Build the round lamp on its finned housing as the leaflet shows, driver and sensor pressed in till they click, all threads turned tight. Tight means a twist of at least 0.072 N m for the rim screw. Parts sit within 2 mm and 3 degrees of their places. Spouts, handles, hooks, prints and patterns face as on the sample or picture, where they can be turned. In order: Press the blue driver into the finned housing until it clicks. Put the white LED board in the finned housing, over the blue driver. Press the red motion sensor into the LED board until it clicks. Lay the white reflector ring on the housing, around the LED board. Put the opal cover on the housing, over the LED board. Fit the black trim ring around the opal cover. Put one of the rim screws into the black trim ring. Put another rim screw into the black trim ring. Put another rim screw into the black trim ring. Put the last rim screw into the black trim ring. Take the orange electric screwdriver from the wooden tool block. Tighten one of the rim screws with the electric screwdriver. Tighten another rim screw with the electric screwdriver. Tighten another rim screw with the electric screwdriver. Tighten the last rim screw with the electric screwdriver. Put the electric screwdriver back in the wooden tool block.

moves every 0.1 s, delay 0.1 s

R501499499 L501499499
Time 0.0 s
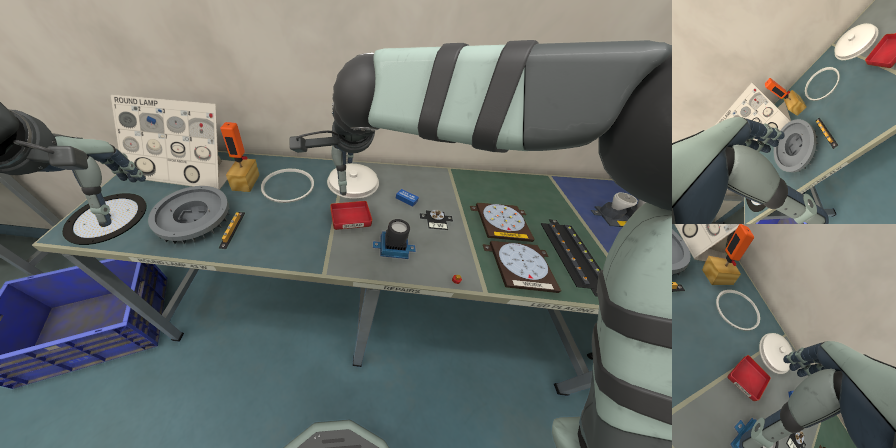C547 R497578357500600499494501600081t513490603i518589604m503590605r489590602e544514280 L414564325499600499506499400081t513510603i518411604m503411605r489410602e386529246

hold
Li501500500r500509501
Lm501500500r500536496
Li502500500m502500500r502554473
Lr502546457
Lr502523461
hold
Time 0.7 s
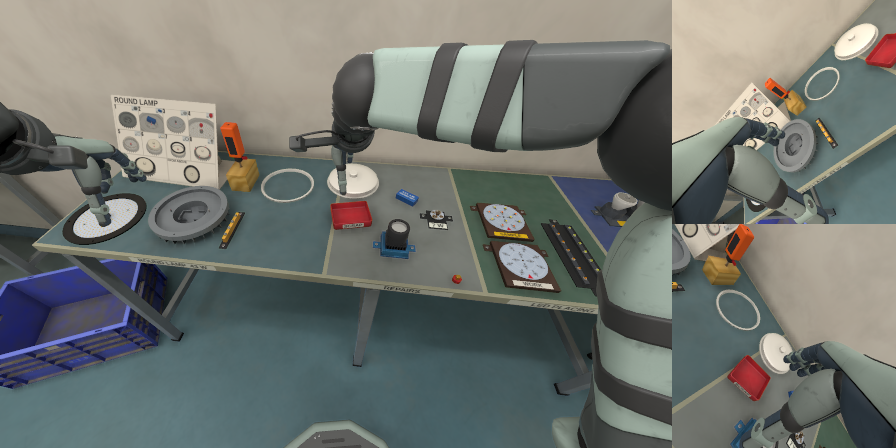C547 R497578357500600499494501600081t513490603i518589604m503590605r489590602e544514280 L414564325500600499506499400081t513510603i519411604m505411605r491463580e386529246

hold
Lr500500496
Lr500499496 B502497499
B506490496
B513481492
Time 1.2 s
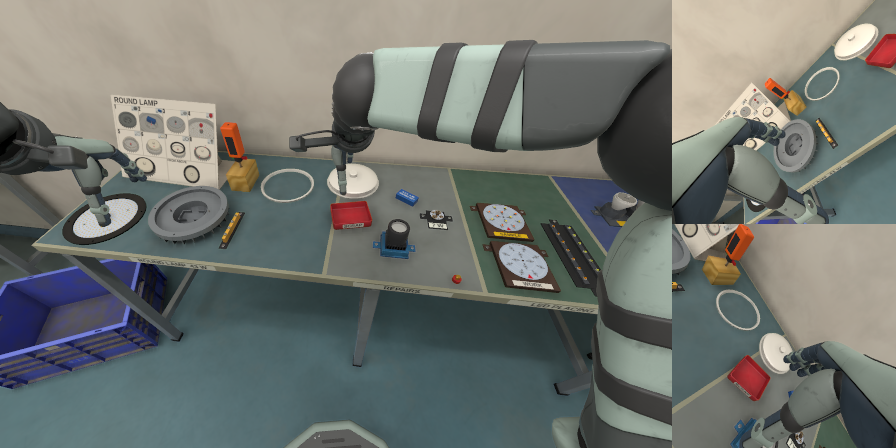C547 R497578357500600499494501600081t513490603i518589604m503590605r489590602e545514281 L414564325500600499506499400081t513511603i520411604m505411605r491467558e386529246

B519471488
B524462484
B528455481
B531451480
B533447479
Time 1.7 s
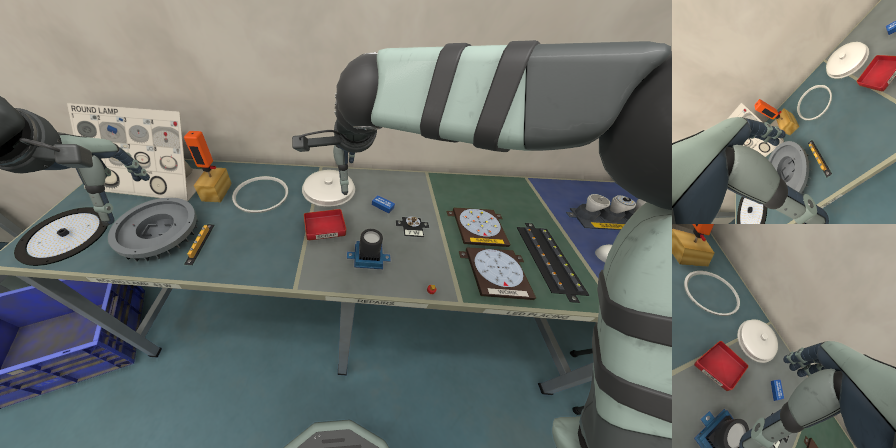C547 R498579358500600499494501600081t513490603i518589604m503590605r489590602e545514281 L415564326499600499506499400081t513511603i520411604m505411605r491466555e387528246

R498498496 B535444477
B535445477
B533448479
B531451480
L499499496 B528456482
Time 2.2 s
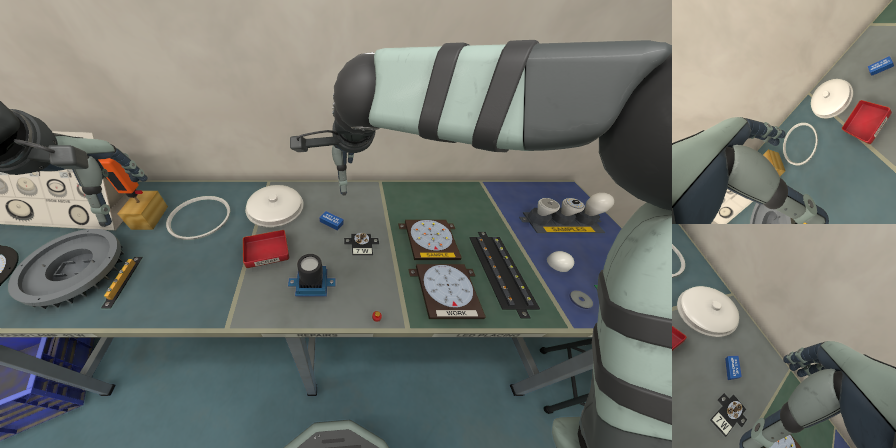C547 R497578357500600499494501600081t513490603i518589604m503590605r489590602e547514282 L414564325499600499506499400081t513511603i520411604m505411605r491466555e388529248

B523464484
B518473488
B512481492
B506491497
hold
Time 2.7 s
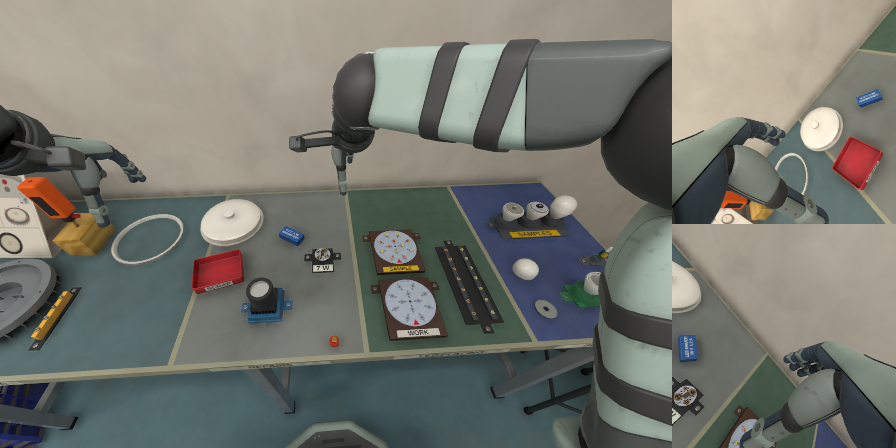C547 R497578357500600499494501600081t513490603i518589604m503590605r489590602e543514279 L414564325499600499506499400081t513511603i520411604m505411605r491466555e384529244

hold
hold
hold
hold
hold
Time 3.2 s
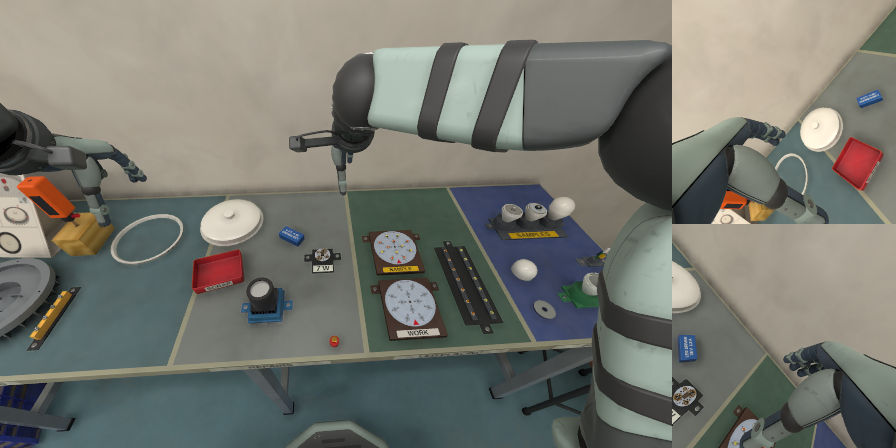C547 R497578357500600499494501600081t513490603i518589604m503590605r489590602e545514281 L414564325500600499506499400081t513511603i520411604m505411605r491466555e386529246

hold
hold
hold
R507502498 L504504502500501500500t500499500i500503501m500501500
R515505497 L509510508500503500500t500496501i500507501m500504500
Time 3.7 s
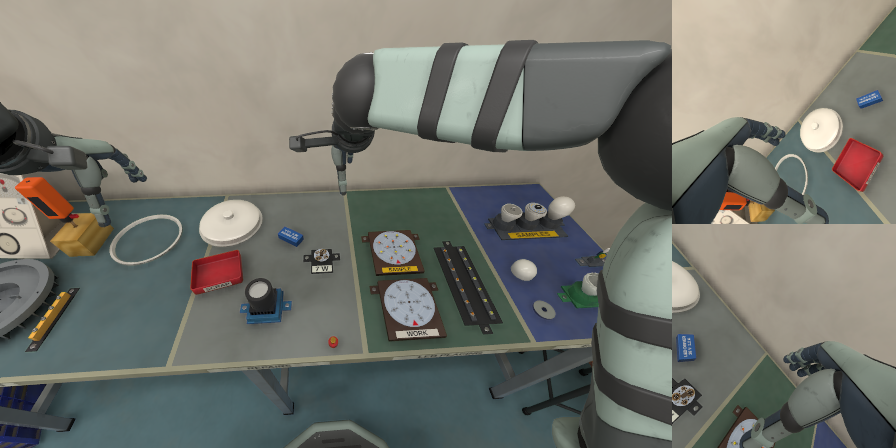C547 R497578357500600499494501600081t513490603i518589604m503590605r489590602e544514280 L414564325499600499506499400081t513511603i520411604m505411605r491466555e386529246

R525510495 L515517514500505500500t500493501i500510501m500508500
R533513493 L519523518500506500500t500491501i500511500m500510500
R539516491 L523529521500507500500t500489501i500509500m500511500
R544519490 L525533524501508500500t500495500i500504500m500505500
R547520490 L526535526501509500500t500496500i500503500m500505500
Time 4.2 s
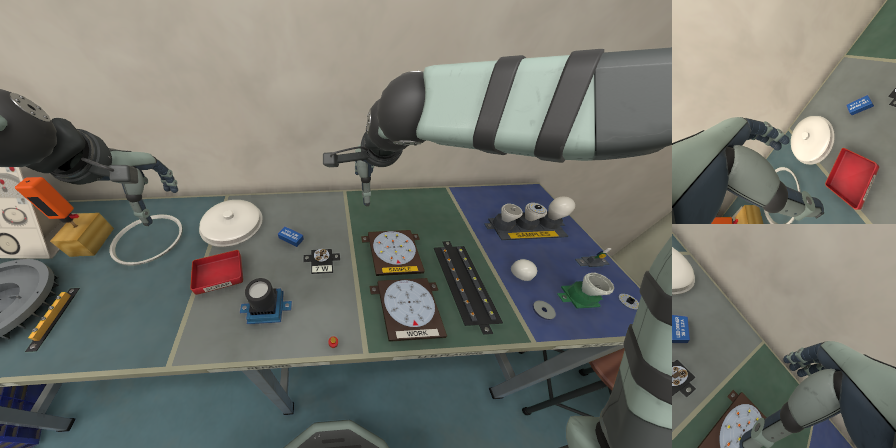C547 R511584355500600499494501600081t513490603i518589604m503590605r489590602e556514279 L422575333500600499497499400066t513501605i520424605m505421605r491466555e387530253

R545519490 L526535527501509500500t500496500m500504500
R542517490 L526536527501509500500t500499500i501500500m500501500
R535515492 L525535526500509500500t500488500i500505500m500505500r500500499
R526511494 L525536526500510500500t499500500i500501500m500501500r501500500
R517506496 L524535527501510500500t500498500i500502500m500502500e515517533
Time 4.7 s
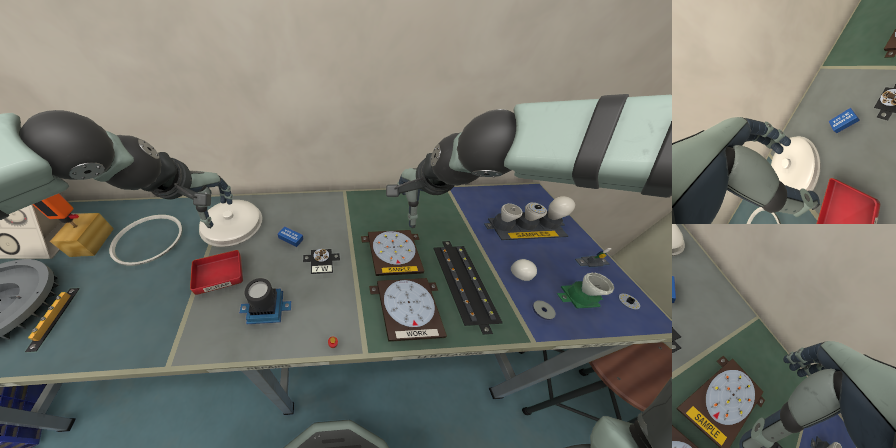C547 R533594350500600499494501600081t513490603i518589604m503590605r489590602e575517275 L436595348499600499480499402056t513495605i520427605m505426605r491466555e392534269

R508503497 L524535527501509500500t500503500i500498500m500499500r500500501e517520533
L524535526501509500500
L525535526501509499500
L525535525501509499500
L525535525500509500500
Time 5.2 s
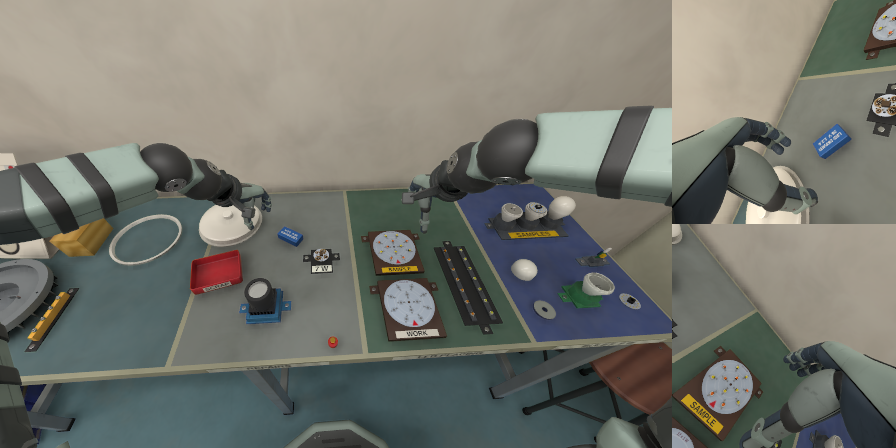C547 R538596349500600499494501600081t513490603i518589604m503590605r489590602e578518273 L449615363499600499463499407054t513494605i520428605m505427605r492466556e402544286

L524535525500508500500
L520534521501507500500
L513530514501505500500
L507524507501503500500
L502517501
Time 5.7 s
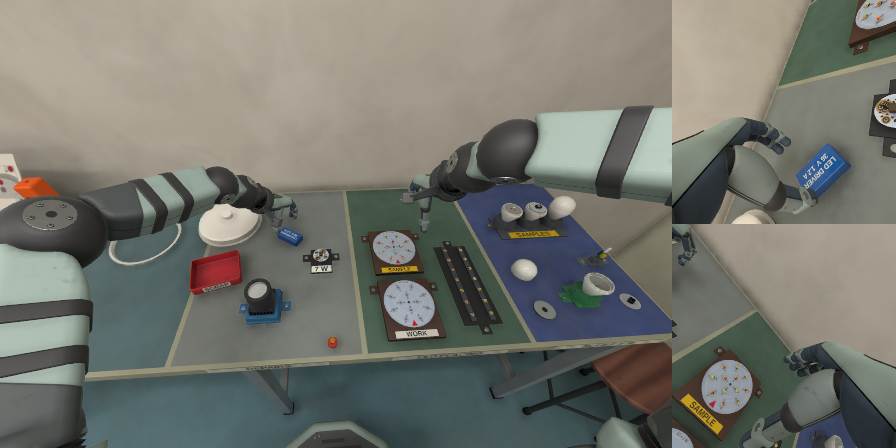C547 R538596349500600499494501600081t513490603i518589604m503590605r489590602e578517273 L461634375499600499450499414054t513494605i520427605m505427605r491466556e416556298

L500508499
hold
L500499499
hold
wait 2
R500499498 L499498498
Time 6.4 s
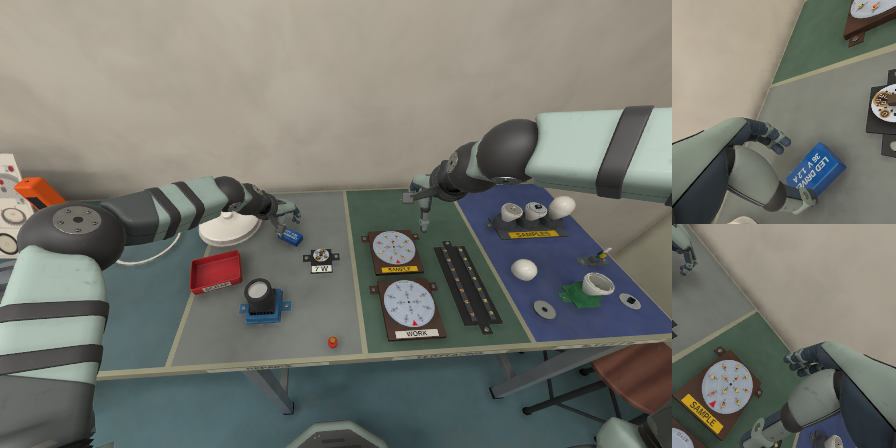C547 R538596349500600499494501600081t513490603i518589604m503590605r489590602e578517273 L462639376499600500449500414054t513494605i520427605m505427605r491466556e417559299

R500498498
R500498498
L500499498
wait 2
L500503499t500498500i500503500m500503500
L500508498t500497500i500504500m500504500
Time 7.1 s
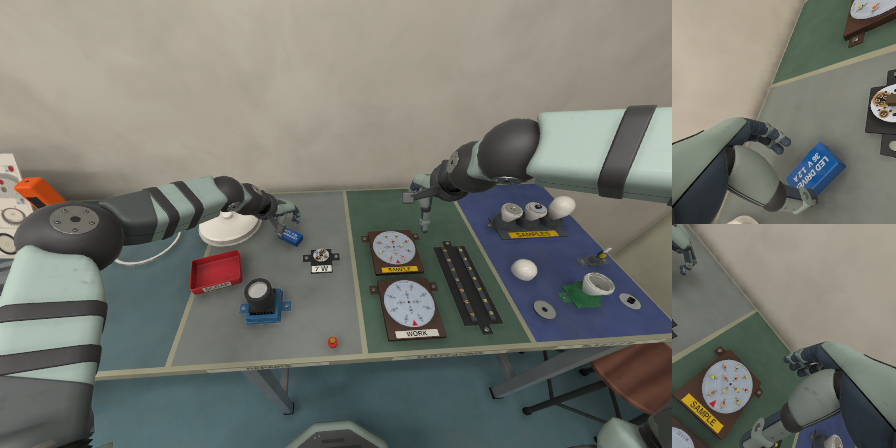C547 R538596349500600499494501600081t513490603i518589604m503590605r489590602e578517273 L461638376499600500449500414054t513494605i520427605m505427605r491466556e417559299

L500512498
L500513499t500499500i500501500m500501500
L499512499499499499500t500495500i500503500m500503500r500500499
L499509498t500499500i500501500m500501500r500500499
L500505498500500500500t500497500i500502500m500503500
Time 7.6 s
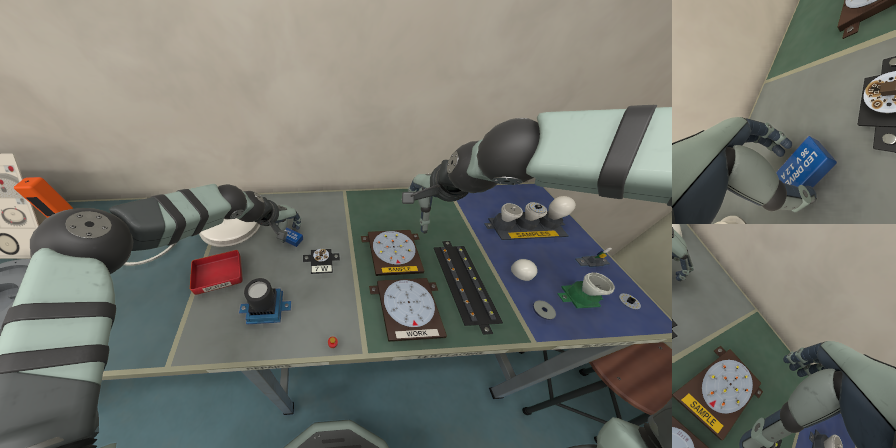C547 R538596349500600499494501600081t513490603i518589604m503590605r489590602e578517273 L461644376500600499449499414048t513491605i520431605m505431605r491466556e417563300

Lt500501500i500499500m500499500r500500501
Lr500500501
Lt500499500i500502500m500502500
Lt500496500i500505500m500505500
hold
Lt500495500i500505500m500505500
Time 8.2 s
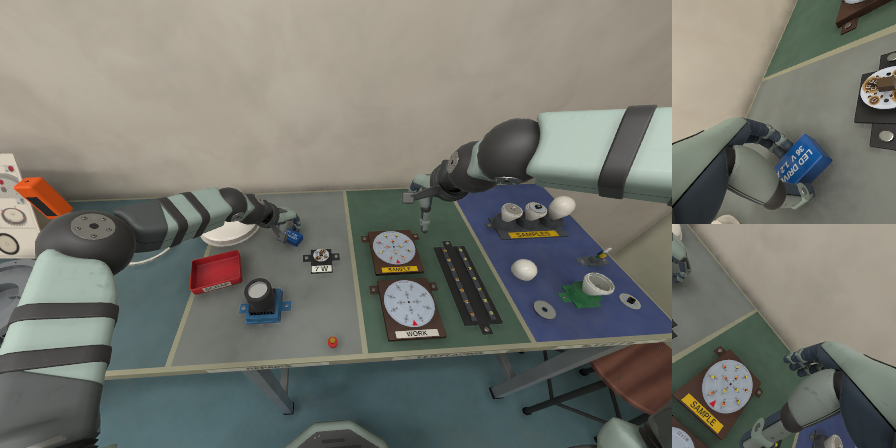C547 R538596349500600499494501600081t513490603i518589604m503590605r489590602e578517273 L461646376500600499449499414040t513488605i520435606m505435605r491466556e417564300

Lt500495500i500505500m500505500
Lt500495500i500506500m500505500
Lt500499500i500501500m500501500
Lt500493498i500503499m500502499r500500499
Lt501487497i499505499m500504498r500500497
Lt501484496i499507498m500507497
hold
Lt501485497i499508498m500507498r500500498
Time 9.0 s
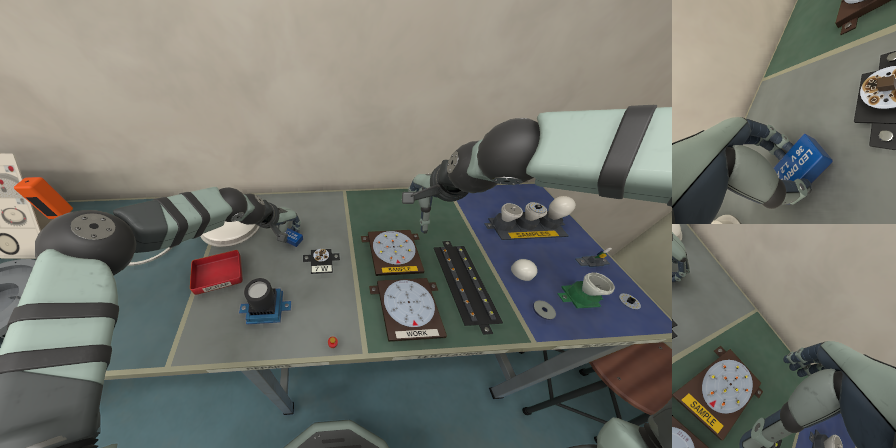C547 R538596349500600499494501600081t513490603i518589604m503590605r489590602e578517273 L461646376500600499449499414032t513483604i520439605m505439605r491466554e417564300

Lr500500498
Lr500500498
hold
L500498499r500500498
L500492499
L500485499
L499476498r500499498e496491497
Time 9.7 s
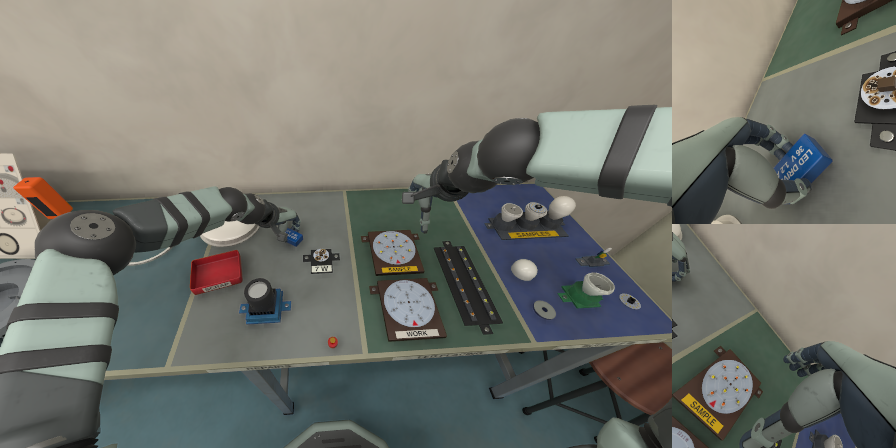C547 R538596349500600499494501600081t513490603i518589604m503590605r489590602e578517273 L461645376500600499449499414032t513483604i520439605m505439605r491466550e417563300

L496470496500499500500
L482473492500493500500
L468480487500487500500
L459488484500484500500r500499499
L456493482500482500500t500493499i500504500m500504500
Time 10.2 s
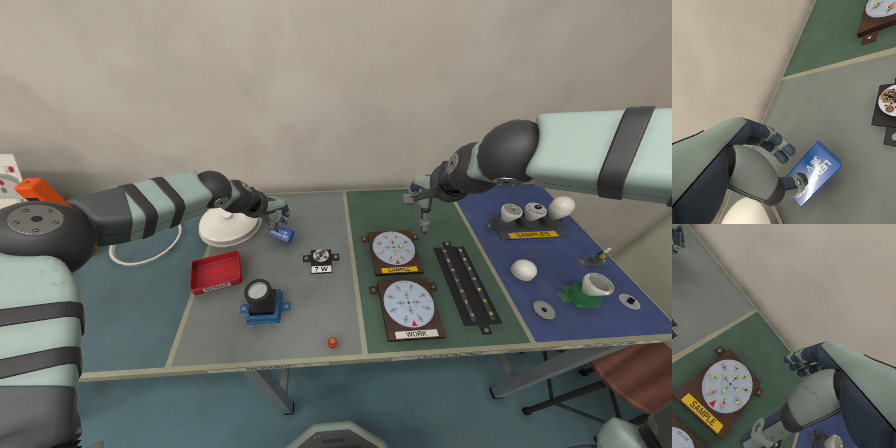C547 R538596349500600499494501600081t513490603i518589604m503590605r489590602e578517273 L454633373500600499459499409016t514473603i519445604m505444604r491465548e410555295

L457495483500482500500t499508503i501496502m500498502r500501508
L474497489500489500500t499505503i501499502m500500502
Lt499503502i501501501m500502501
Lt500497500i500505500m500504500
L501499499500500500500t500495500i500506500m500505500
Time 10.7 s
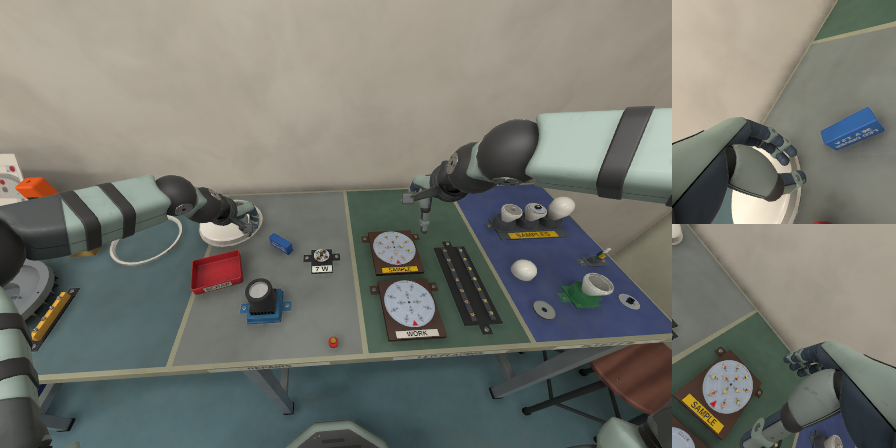C547 R538596349500600499494501600081t513490603i518589604m503590605r489590602e579517274 L438631367500600500481500402016t513474604i520446606m505446605r492466555e400552288

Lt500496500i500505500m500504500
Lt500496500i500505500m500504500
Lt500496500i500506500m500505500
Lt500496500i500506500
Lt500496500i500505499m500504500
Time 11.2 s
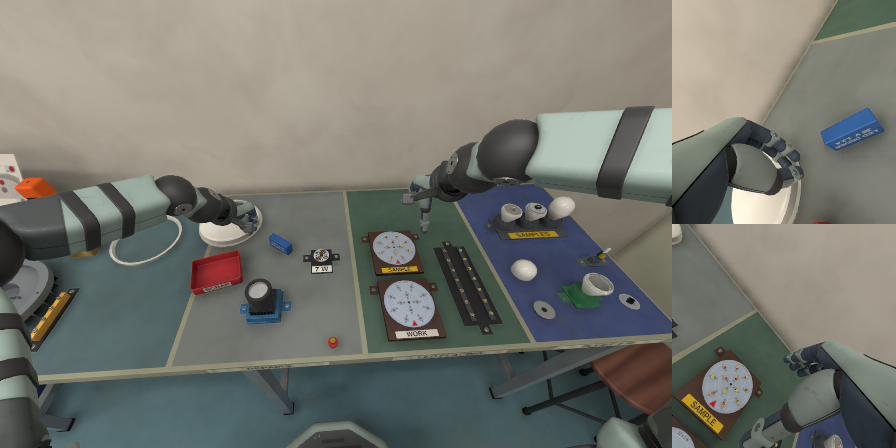C547 R538596349500600499494501600081t513490603i518589604m503590605r489590602e578517273 L438631367500600500481500402004t513468604i520453606m505452605r491466556e400552288

Lt499500501i500499501m500504499
Lt499512503i502485503m499509492
Lt500525502i500470502m499512476
Lt500535499i494462498m500508464
Lt501530498i492469496m501501469
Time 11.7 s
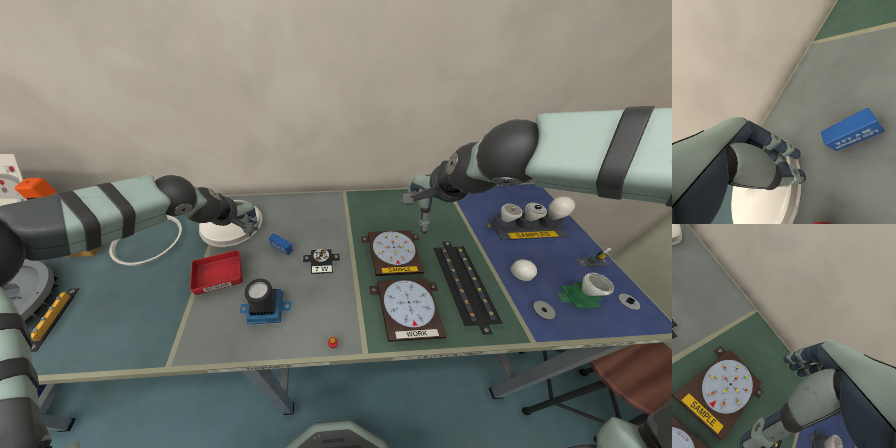C547 R538596349500600499494501600081t513490603i518589604m503590605r489590602e578517273 L438631367500600500481500402009t512475607i522443609m504464596r491466556e400552288

Lt500525496
Lt500514497i496489496
Lm500499497
Lm500498497
Lt500501500i500498499
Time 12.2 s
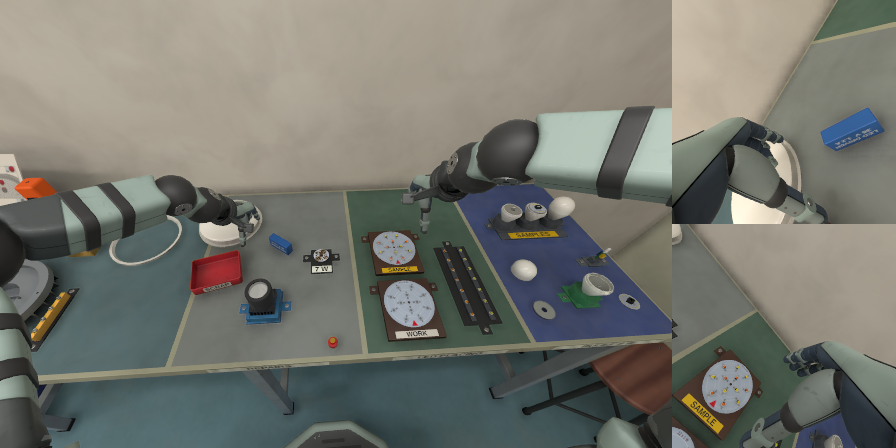C547 R538596349500600499494501600081t513490603i518589604m503590605r489590602e578517273 L438631367500600500481500402058t513510604i513414605m505465565r491466556e400552288

L501500499502503501500t500499500m500499499
L503500499503507501500t500499500
L504499498504512502500
L504499498506515503500
L505499498507516503500
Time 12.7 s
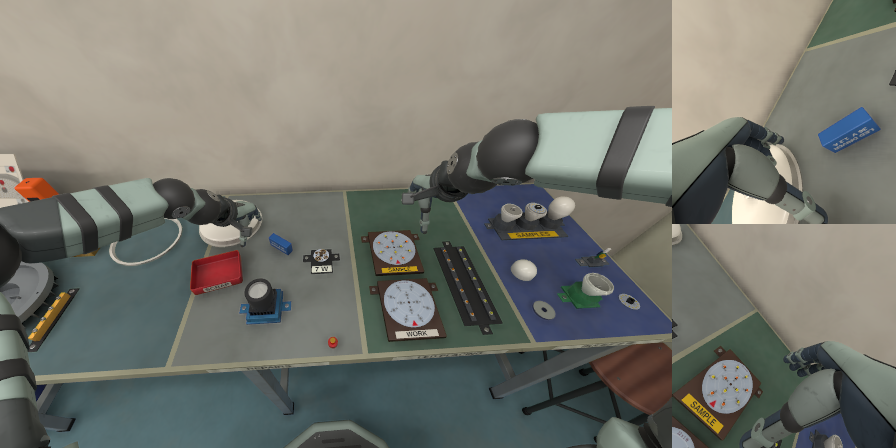C547 R538596349500600499494501600081t513490603i518589604m503590605r489590602e578517273 L439631367499600503471503404058t513510603i513415605m505463562r491466556e398552287

L505500498506516502500
L505500498506516502500
L505500498506516503500
L505500498506517503500
L506500498507517503500
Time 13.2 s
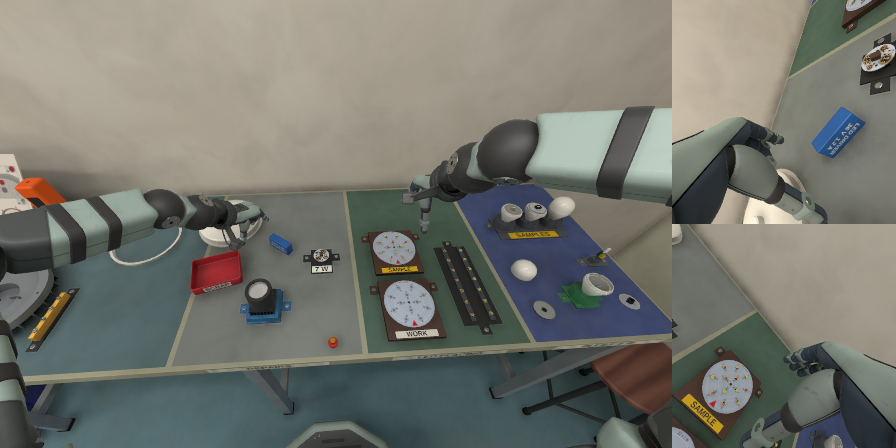C547 R538596349500600499494501600081t513490603i518589604m503590605r489590602e579517273 L441631367497599516443511418058t513509603i513415605m505463562r491466556e395554285

L506500498507516502500
L505500498506516502500
L504500498506517503500
L505500498507517503500
L505500498507516503500e499508502
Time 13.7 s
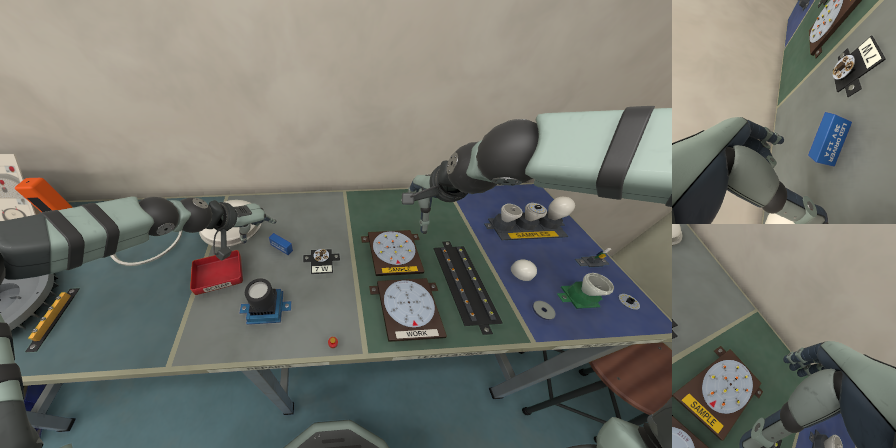C547 R538596349500600499494501600081t513490603i518589604m503590605r489590602e579517273 L444631367499596527422516439058t513509603i513415605m505463562r491466556e394555285

L505500498506516503500
L504500498506516503500
L505500498506517502500
L505500498506516502500
L505500498506516503500
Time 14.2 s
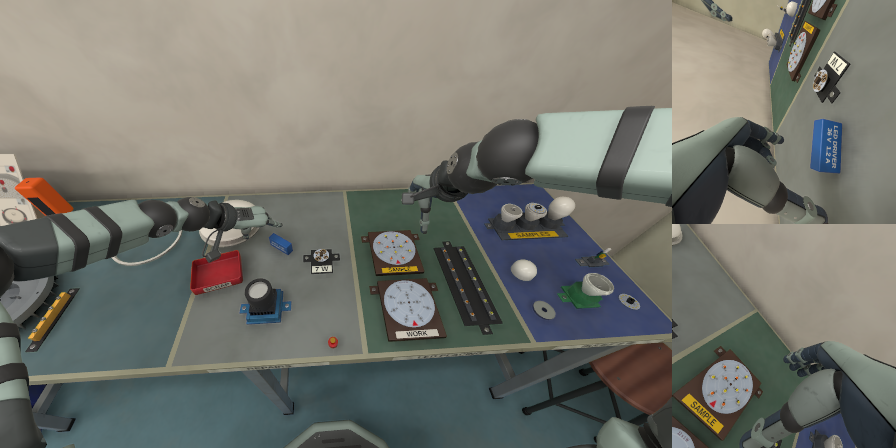C547 R538596349500600499494501600081t513490603i518589604m503590605r489590602e578517273 L447631367505592539406518472058t512509603i513415605m505463562r491466556e394558286

L505500498506516503500
L505500498507516503500
L504500499507516503500
L504500499506517502500
L504501498506517502500
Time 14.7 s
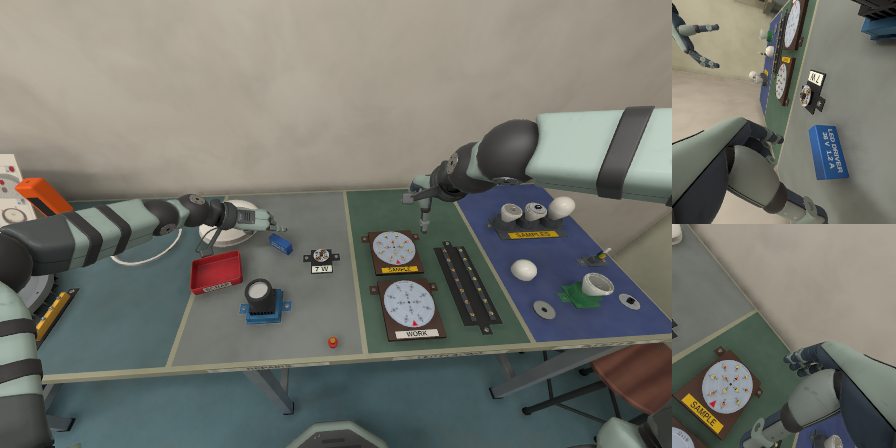C547 R538596349500600499494501600081t513490603i518589604m503590605r489590602e578517273 L450632367514587547401514504058t512509603i513415605m505463562r491466556e397558288

L505501498506516503500
L505500499506516503500
L504501499506516503500
L504502498506516503500
L505503498507516503500
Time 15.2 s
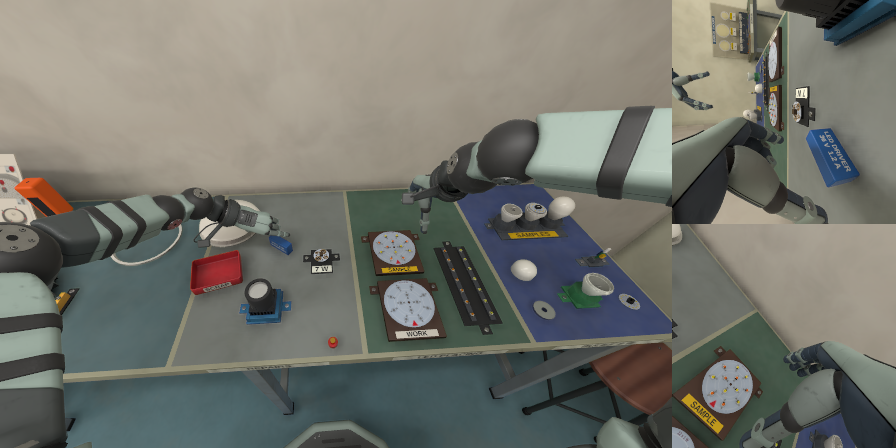C547 R538596349500600499494501600081t513490603i518589604m503590605r489590602e578517273 L452632367526582551407507536058t512509603i513415605m505463562r491466556e402560292

L505505499506514502500
L505509499504511502500
L504512499502506501500
L503512499501502500500
L502507498
